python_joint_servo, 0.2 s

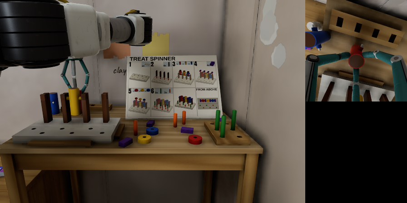R joints 101 23 -87 79 -86 96 -24, 582 -10 108, 0 0 -100, -16 -99 0, 32, tips 0 -22 199, 20 11 199, -20 11 199. Torso joints 285. Camera -298 -439 287, 97 9 -24, 9 -100 -1
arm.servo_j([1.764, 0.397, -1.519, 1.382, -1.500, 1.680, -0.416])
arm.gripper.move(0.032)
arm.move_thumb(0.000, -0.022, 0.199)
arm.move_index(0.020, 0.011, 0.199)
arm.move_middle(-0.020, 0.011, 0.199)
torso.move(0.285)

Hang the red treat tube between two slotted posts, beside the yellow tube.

arm.servo_j([1.793, 0.406, -1.504, 1.412, -1.473, 1.708, -0.266])
arm.gripper.move(0.017)
arm.move_thumb(0.000, -0.004, 0.193)
arm.move_index(-0.004, -0.002, 0.190)
arm.move_middle(0.004, -0.002, 0.190)
